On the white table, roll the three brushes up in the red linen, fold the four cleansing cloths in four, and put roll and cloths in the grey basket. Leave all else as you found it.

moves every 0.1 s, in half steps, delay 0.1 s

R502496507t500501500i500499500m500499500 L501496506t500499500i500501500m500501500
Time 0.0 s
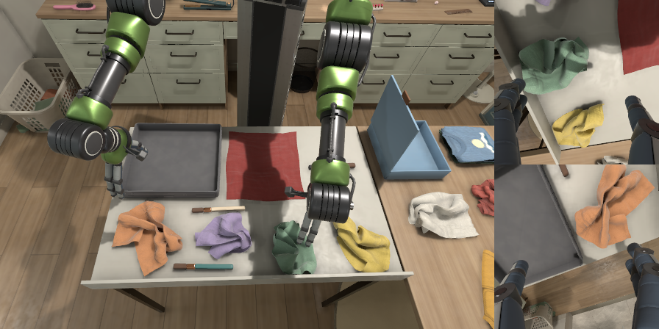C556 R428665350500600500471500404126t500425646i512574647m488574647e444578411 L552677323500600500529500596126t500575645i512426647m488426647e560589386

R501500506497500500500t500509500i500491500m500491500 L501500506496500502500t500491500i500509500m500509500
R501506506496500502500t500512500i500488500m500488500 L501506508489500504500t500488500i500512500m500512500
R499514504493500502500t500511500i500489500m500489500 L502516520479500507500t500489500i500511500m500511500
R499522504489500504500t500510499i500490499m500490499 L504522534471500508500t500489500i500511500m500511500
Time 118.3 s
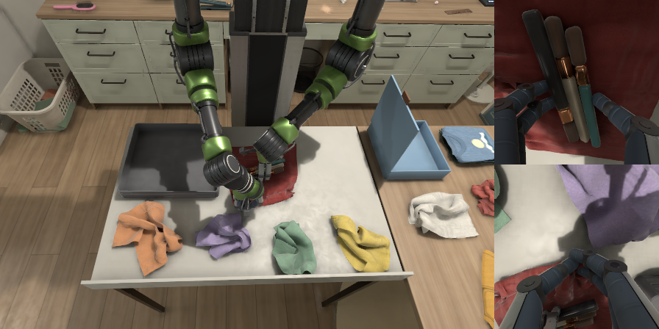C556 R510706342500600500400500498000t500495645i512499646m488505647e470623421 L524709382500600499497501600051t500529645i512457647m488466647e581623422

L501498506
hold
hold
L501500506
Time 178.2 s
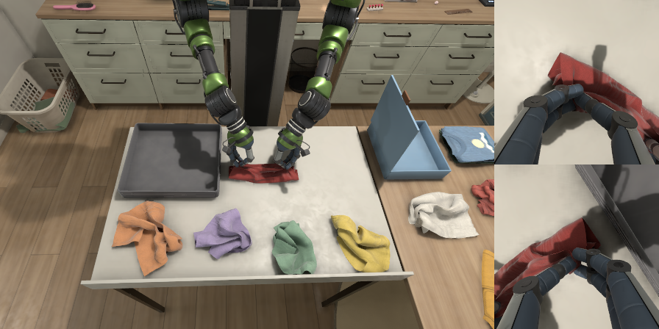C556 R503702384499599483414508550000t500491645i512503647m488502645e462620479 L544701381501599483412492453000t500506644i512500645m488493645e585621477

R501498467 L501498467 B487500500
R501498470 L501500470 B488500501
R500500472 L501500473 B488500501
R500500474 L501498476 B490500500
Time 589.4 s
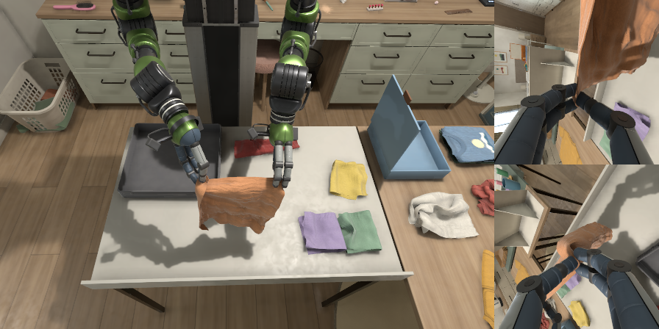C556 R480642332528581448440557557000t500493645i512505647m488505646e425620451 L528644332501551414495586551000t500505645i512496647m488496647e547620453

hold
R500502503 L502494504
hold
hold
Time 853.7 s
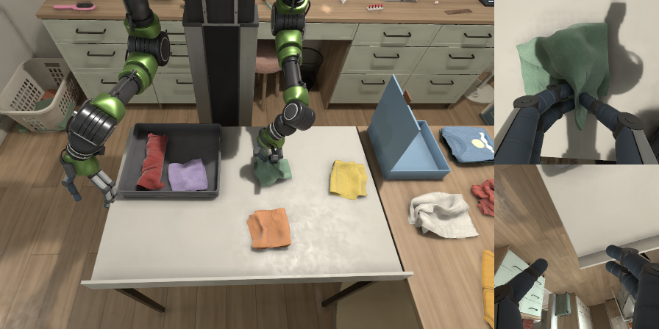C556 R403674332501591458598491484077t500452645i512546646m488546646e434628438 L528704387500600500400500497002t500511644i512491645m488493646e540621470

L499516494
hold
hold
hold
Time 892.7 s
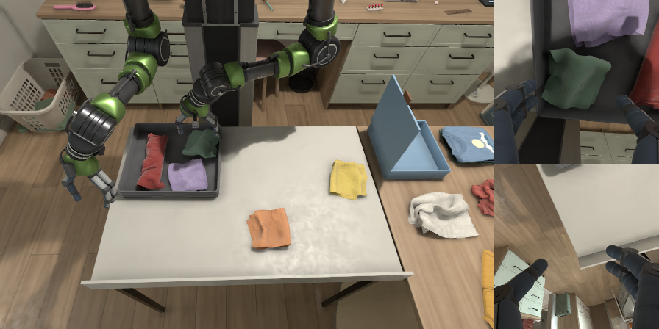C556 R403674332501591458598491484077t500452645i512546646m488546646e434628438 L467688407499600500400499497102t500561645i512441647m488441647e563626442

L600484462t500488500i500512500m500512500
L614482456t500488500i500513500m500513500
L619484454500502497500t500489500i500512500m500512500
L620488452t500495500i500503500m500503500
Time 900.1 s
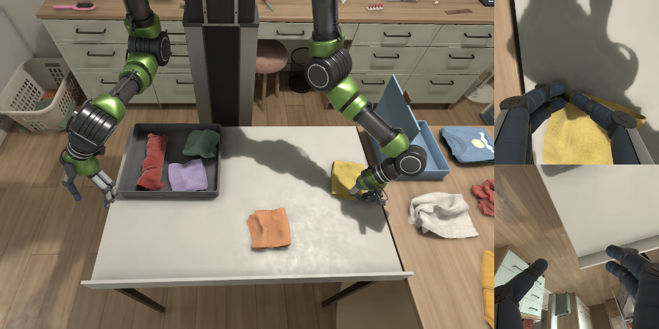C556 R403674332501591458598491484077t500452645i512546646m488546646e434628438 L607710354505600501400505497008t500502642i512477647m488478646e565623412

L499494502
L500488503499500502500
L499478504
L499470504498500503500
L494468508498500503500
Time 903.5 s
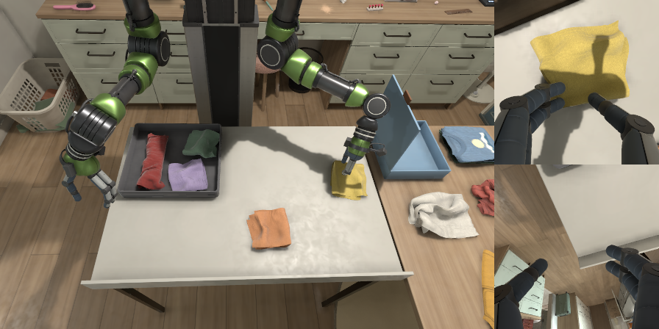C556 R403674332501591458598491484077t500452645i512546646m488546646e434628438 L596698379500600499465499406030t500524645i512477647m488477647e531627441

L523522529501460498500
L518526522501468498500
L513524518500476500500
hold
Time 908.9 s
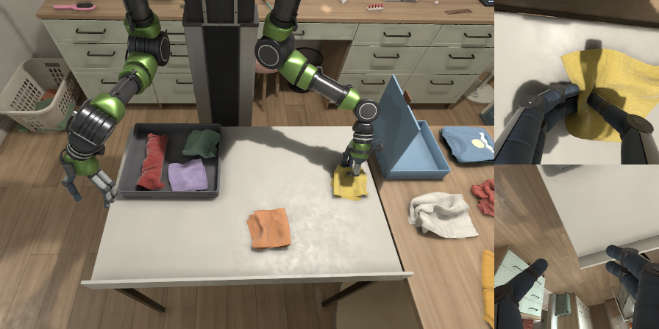C556 R403674332501591458598491484077t500452645i512546646m488546646e434628438 L602709383501600499503499400007t500520644i512496645m488497646e529627441

L499506502
L498504503
hold
L499506504
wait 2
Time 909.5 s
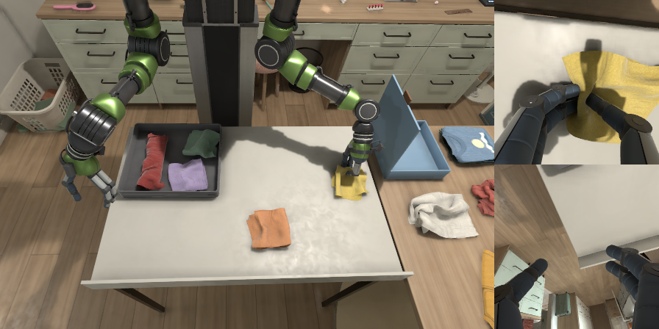C556 R403674332501591458598491484077t500452645i512546646m488546646e434628438 L602710384501600499503499400005t500519644i512497645m488498645e529627441

Lm500509496
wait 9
L502498501500500500500
L499492502502500501500
L499484502
L496470499504500501500
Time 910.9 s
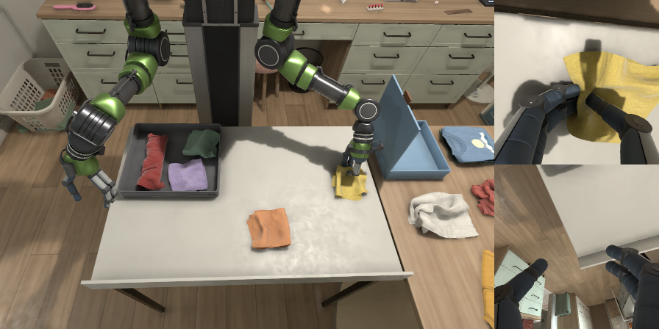C556 R403674332501591458598491484077t500452645i512546646m488546646e434628438 L602709384501600499503499400003t500519644i512497645m488499645e529627441

L494454498
L494444495i500508497
L492440494502502501500
L492442494
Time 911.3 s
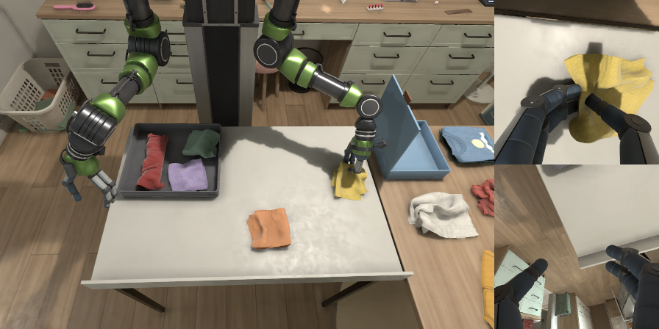C556 R403674332501591458598491484077t500452645i512546646m488546646e434628438 L602703383500600501503501400001t500518644i512498644m488500645e528627442

L492442491502504501500
L490444490500504500500
L487442490500506500500
L483444492499508502500
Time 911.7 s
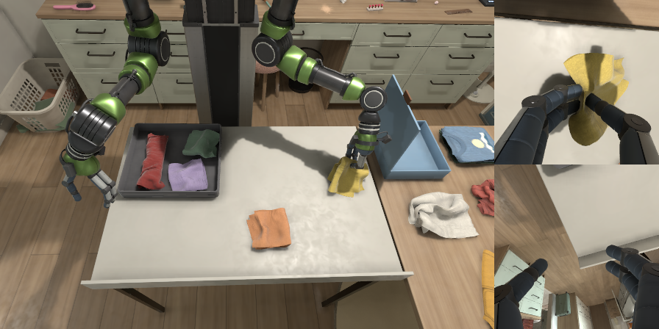C556 R403674332501591458598491484077t500452645i512546646m488546646e434628438 L600694382500600501501501400001t500518644i512499644m488500645e527627443

L481444492499510502500
L478446493499512502500
L475446493500514500500
L475450493500514500500
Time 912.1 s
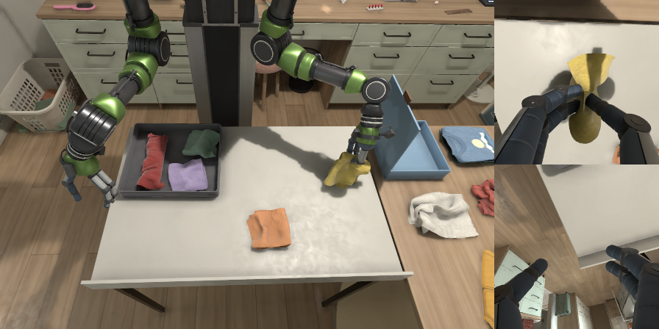C556 R403674332501591458598491484077t500452645i512546646m488546646e434628438 L598685380500600501496501400001t500518644i512499644m488500645e526626444

L475456496500514500500
L480466497500512500500
L483474499499510502500
hold
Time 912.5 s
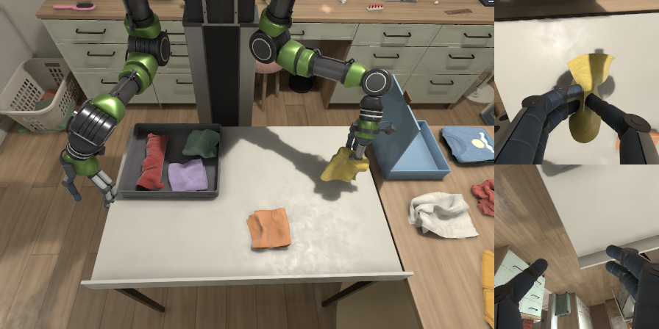C556 R403674332501591458598491484077t500452645i512546646m488546646e434628438 L594677379500600501488501401001t500518644i512499644m488500645e525626446

hold
hold
hold
hold
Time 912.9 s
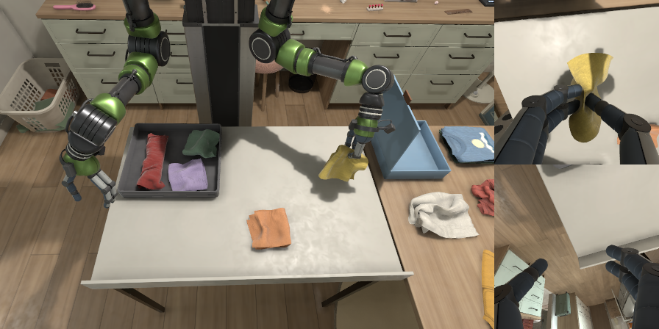C556 R403674332501591458598491484077t500452645i512546646m488546646e434628438 L592676379500600501486501401001t500518644i512499644m488500645e525626446

hold
hold
hold
hold
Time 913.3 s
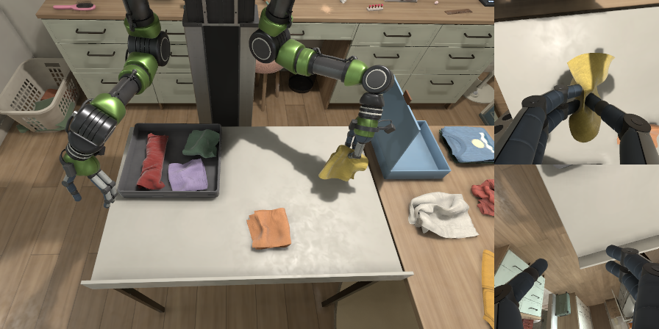C556 R403674332501591458598491484077t500452645i512546646m488546646e434628438 L592676379500600501486501401001t500518644i512499644m488500645e525626446

hold
hold
L494498495500508500500
L486500489500516500500
L474500482500526500500
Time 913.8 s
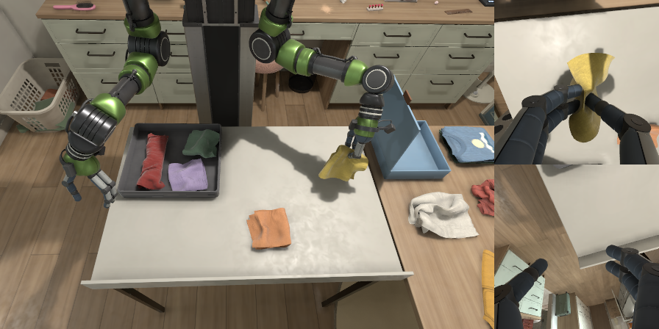C556 R403674332501591458598491484077t500452645i512546646m488546646e434628438 L592676378500600501484501401001t500518644i512499644m488500645e526626446

L465502477500534500500
L457502474500540500500
L451502474500542500500
L449504477497542500500
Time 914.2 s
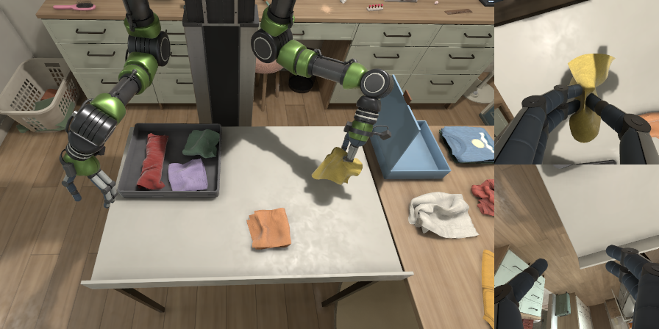C556 R403674332501591458598491484077t500452645i512546646m488546646e434628438 L586676374500600501466501406001t500518644i512499644m488500645e528626447

L447504481499542502500
L444504484499540502500
L440502486499542502500
L436504490500542500500
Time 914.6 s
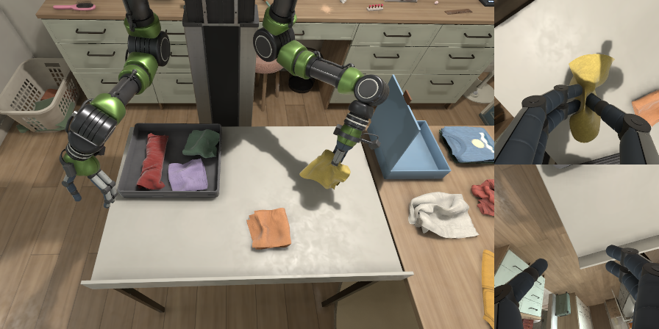C556 R403674332501591458598491484077t500452645i512546646m488546646e434628438 L578677370500600501445501417001t500518644i512499645m488500645e529626449

L434504496500542500500
L433504501501540498500
L432504502501540498500
L431504504502540497500
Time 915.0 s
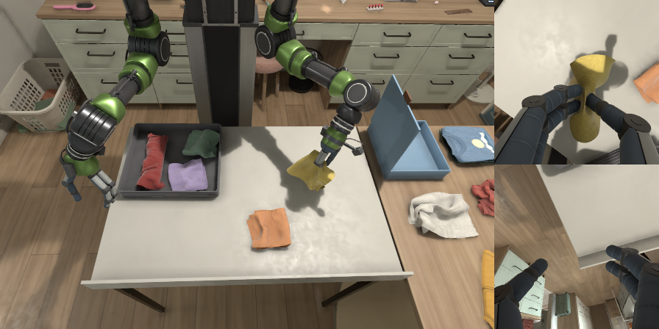C556 R403674332501591458598491484077t500452645i512546646m488546646e434628438 L567678369501600501427502432001t500518644i512499645m488500645e530626452

L429504505504540495500
L427504508505540494500
L426504510505540491500
L423504510505540491500
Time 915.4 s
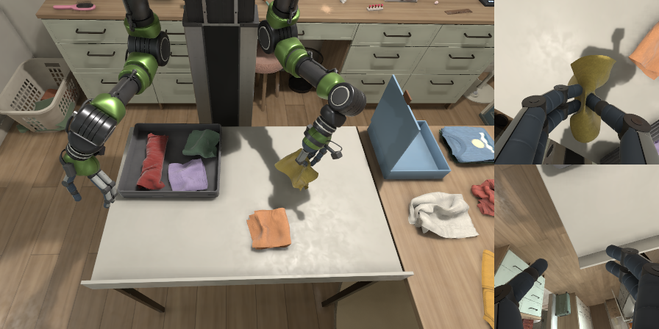C556 R403674332501591458598491484077t500452645i512546646m488546646e434628438 L557678370504600502415505448001t500518644i512499645m488500645e532625455

L420504513506540489500
L416504515504538488500
L414506518506536487500
L414506521506532487500
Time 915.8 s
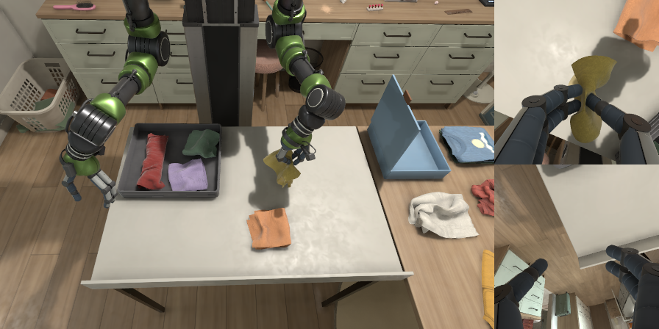C556 R403674332501591458598491484077t500452645i512546646m488546646e434628438 L542679372513599504405513471001t500517644i512499645m488500645e540624461

L416506525503528487500
L417506534503524487500
L421506542501520486500
L425504550501518486500
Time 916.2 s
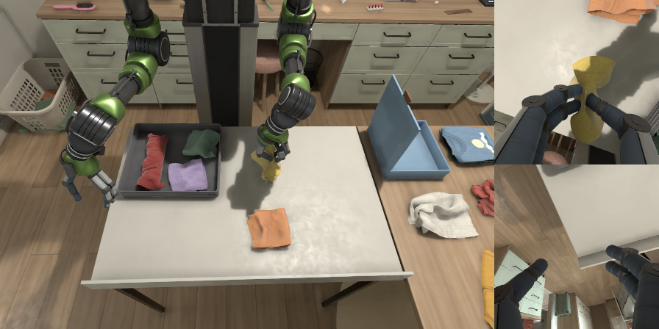C556 R403674332501591458598491484077t500452645i512546646m488546646e434628438 L529680376522598503403522486001t500517644i512499645m488500645e549624462

L428504555501516486500
L431504558502514488500
L430506559502512488500
L431506561502508488500
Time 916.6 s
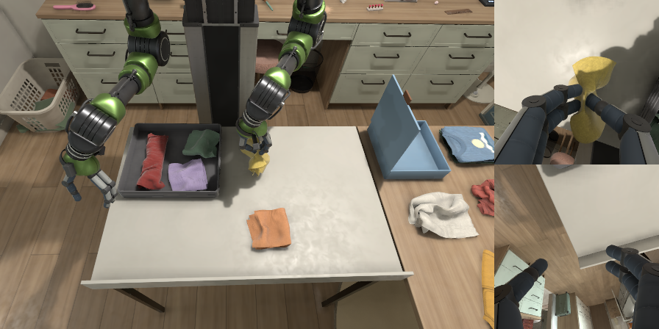C556 R403674332501591458598491484077t500452645i512546646m488546646e434628438 L517681384530595502405530495001t500517644i512499645m488500645e558623460

L431506561502504488500
L434506560500502490500
L434504560499500492500m500508496
L440504560501500493500
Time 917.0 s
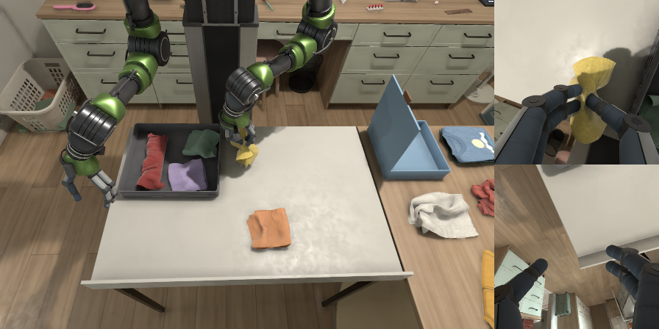C556 R403674332501591458598491484077t500452645i512546646m488546646e434628438 L508682393536593501407536498001t500517644i512499645m488500645e563624455

L446504555
L458504546501500496500
L468502534
L481500521
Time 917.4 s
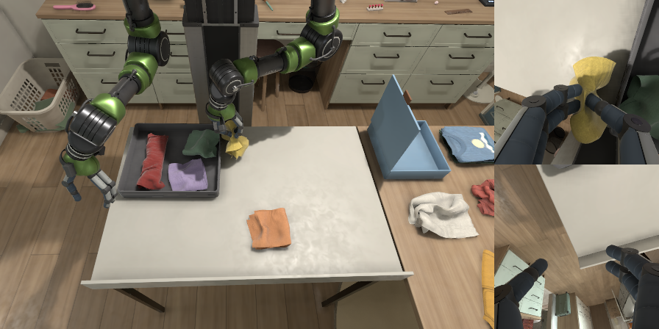C556 R403674332501591458598491484077t500452645i512546646m488546646e434628438 L498683402540592501408540498001t500517644i512499645m488500645e565625446

hold
hold
L500500503
hold
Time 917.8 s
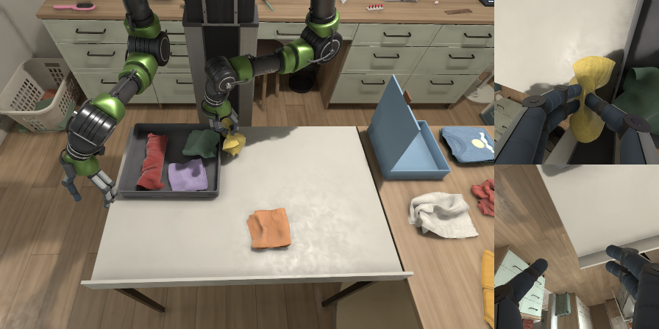C556 R403674332501591458598491484077t500452645i512546646m488546646e434628438 L496683404540591501409540498001t500517644i512499645m488500645e565625446

hold
hold
hold
hold
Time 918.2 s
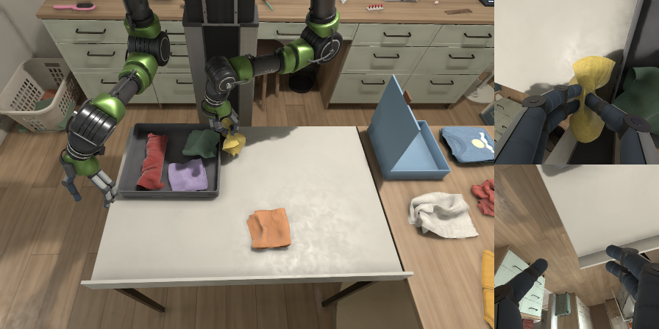C556 R403674332501591458598491484077t500452645i512546646m488546646e434628438 L496683404540592501409540498001t500517644i512499645m488500645e565625446

hold
L494500501
L486500502
L473500502501500498500
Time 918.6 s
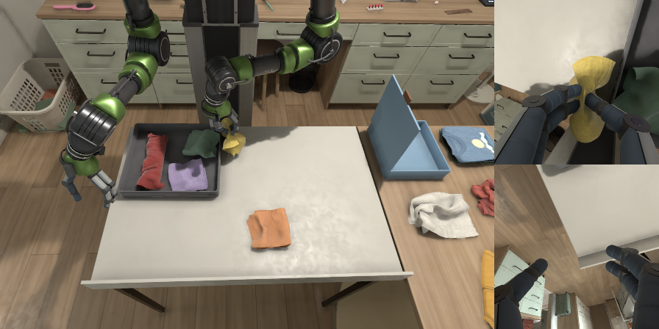C556 R403674332501591458598491484077t500452645i512546646m488546646e434628438 L496683404540592501409540498001t500517644i512499645m488500645e565625446

L466500501
L460502502
L460502502498498499500
L459502500
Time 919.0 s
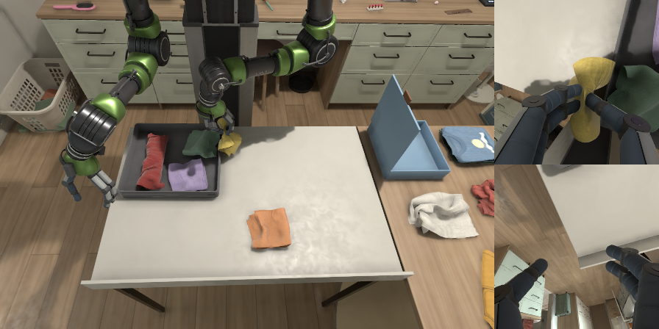C556 R403674332501591458598491484077t500452645i512546646m488546646e434628438 L490683404541591502409541498001t500517644i512499645m488500645e560626442

L460504502
L460504502
L460506502
L460508502500500503500
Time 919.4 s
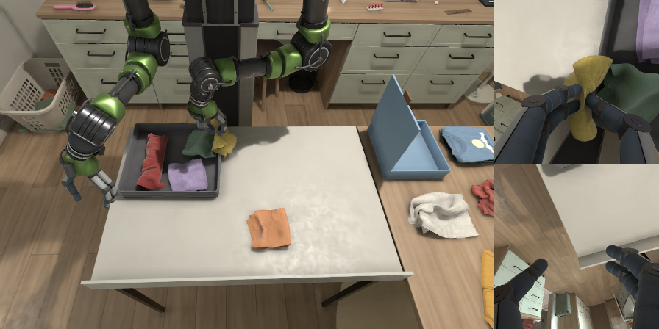C556 R403674332501591458598491484077t500452645i512546646m488546646e434628438 L484684404542591501409542497001t500517644i512499645m488500645e555628439

L462512503
L463514501
L465516503500500503500
L465518503
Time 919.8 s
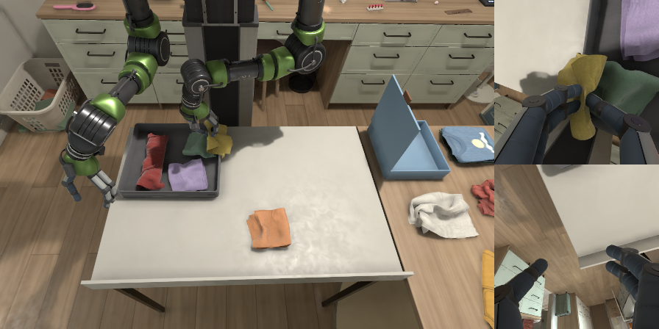C556 R403674332501591458598491484077t500452645i512546646m488546646e434628438 L477686404541591502409541497001t500517644i512499645m488500645e550628436

L465520503
L466520501499500504500
L467520499
L467520499499500507500
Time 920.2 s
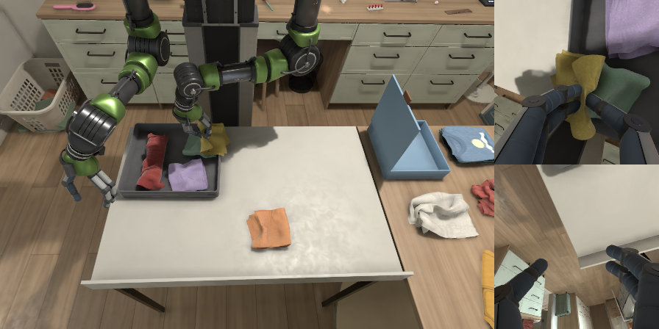C556 R403674332501591458598491484077t500452645i512546646m488546646e434628438 L472689404540592502408540497001t500517644i512499645m488501645e546628435

L469522501
L470522502499500507500
L475520503
L479516501501500506500
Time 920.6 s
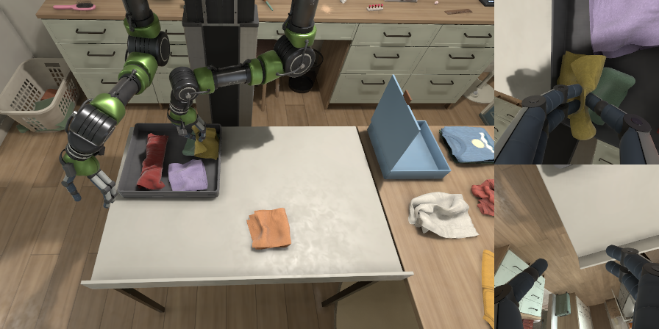C556 R403674332501591458598491484077t500452645i512546646m488546646e434628438 L466693404537593501407537497001t500517644i512499645m488501645e543628433

L486512502499500504500
hold
hold
L499500502
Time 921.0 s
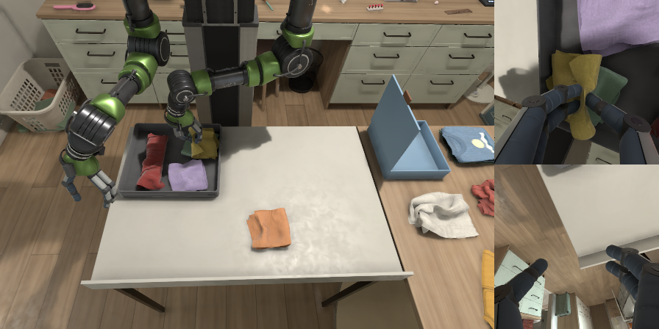C556 R403674332502591458598491484077t500452645i512546646m488546646e434628438 L464695404535594501406535497001t500517644i512499645m488501645e542628433

hold
hold
hold
L499502502500500497500
L494506501499502494500
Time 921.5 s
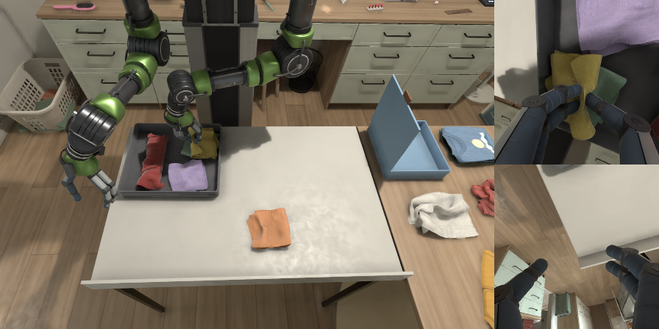C556 R403674332502591458598491484077t500452645i512546646m488546646e434628438 L463695404535594501406535497001t500517644i512499645m488501645e541628433

L487512500500502490500
L482516501501502486500
L480518502501500483500
L480516502501500483500
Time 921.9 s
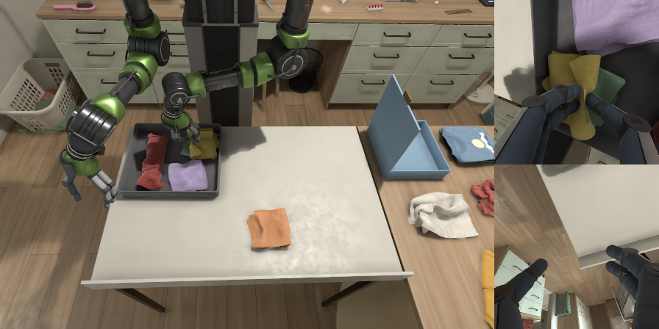C556 R403674332501591458598491484077t500452645i512546646m488546646e434628438 L461698404542591501409542498001t500517644i512499645m488501645e535628431

L483514502500500484500
L489510501502500488500
L493504502501500493500
hold
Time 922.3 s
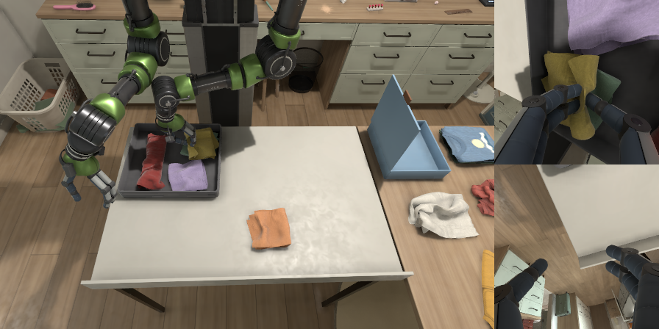C556 R403674332502591458598491484077t500452645i512546646m488546646e434628438 L459700404548587502413549498001t500517644i512499645m488501645e528627429

hold
L503500502
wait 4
L499502502499500502500
L499504502499500504500
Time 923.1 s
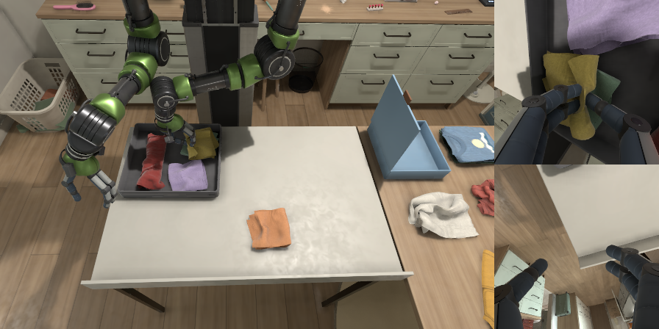C556 R403674332502591458598491484077t500452645i512546646m488546646e434628438 L459700404549587501413549498001t500517644i512499645m488501645e528627429

L496508502499500507500
L496512502500500510500
L494512501498500512500
L494512501498500512500
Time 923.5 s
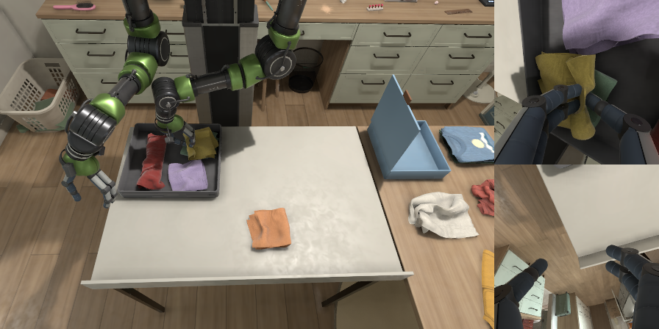C556 R403674332502591458598491484077t500452645i512546646m488546646e434628438 L458701404545589501411545498001t500517644i512499645m488501645e529627429

L496510502500500510500
hold
L499504502
hold
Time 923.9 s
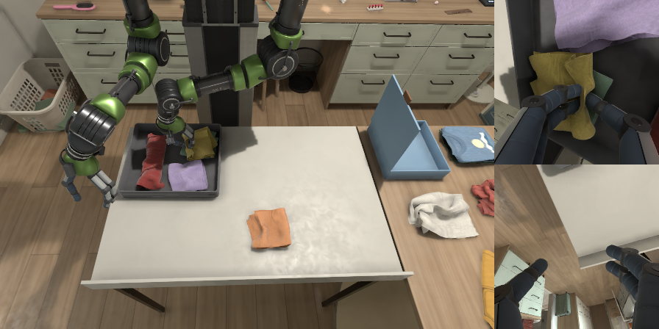C556 R403674332502591458598491484077t500452645i512546646m488546646e434628438 L457703404541591501409541498001t500517644i512499645m488501645e531628429

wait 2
L500498503500500503500t500489496m500507497
L500498503499498504500t500494498i500499499m500499499
L498496503499498507500t500504501i500485502m500483502
L496496502500498510500t500511502i500475502m500479502
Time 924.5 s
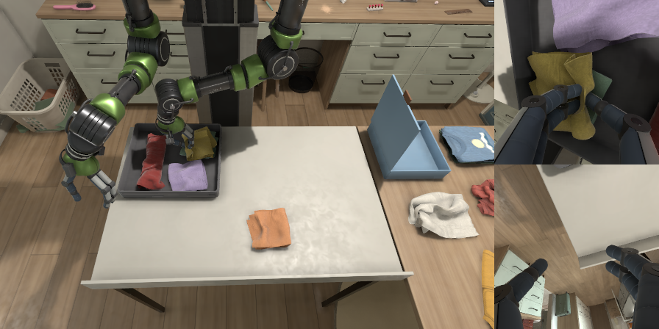C556 R403674332502591458598491484077t500452645i512546646m488546646e434628438 L456703404540592501408540497002t500517644i512497645m488499645e531628430

L493496502500500510500t500513502i500475502m500475502
L492498501500500510500
L492498501500500510500t500504500i500493500
L492498501498500512500t500501500
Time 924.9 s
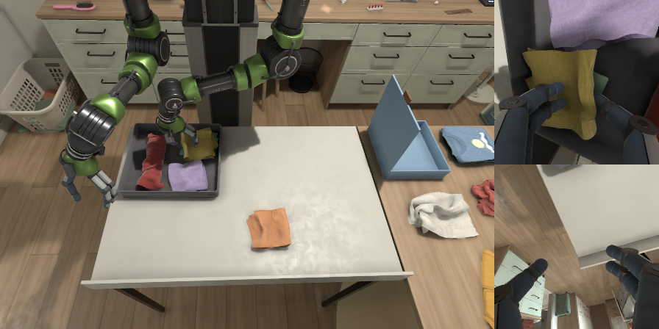C556 R403674332502591458598491484077t500452645i512546646m488546646e434628438 L455702404535594501406535497038t500529646i512472647m488475647e533628430

L494498501498500512500
L494498501500500510500
L497498500499500507500
L497498500501500506500
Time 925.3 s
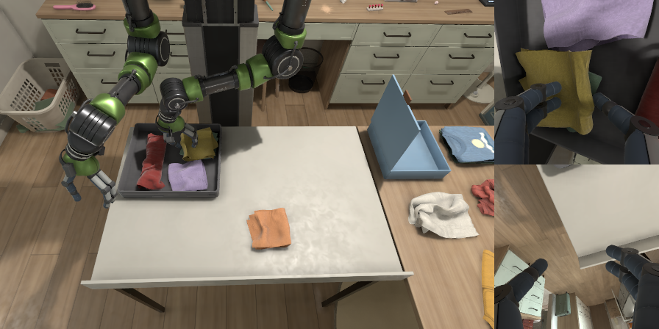C556 R403674332502591458598491484077t500452645i512546646m488546646e434628438 L454702403529596501404529497040t500529645i512472647m488472647e535628431

hold
hold
hold
hold
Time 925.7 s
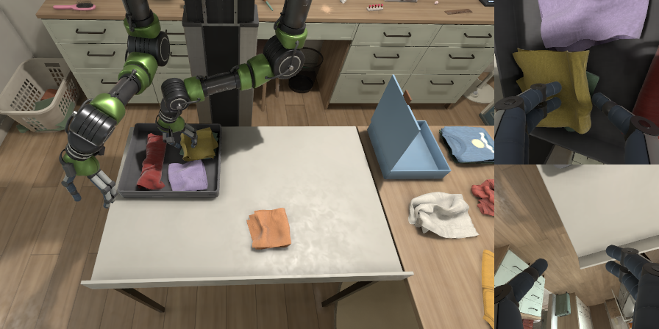C556 R403674332502591458598491484077t500452645i512546646m488546646e434628438 L453702403527596501404527497040t500529645i512472647m488472647e535628431

L496498502499500504500
L493496502498502509500
L492492501499502514500
L492488501498502519500
L496478499498500522500
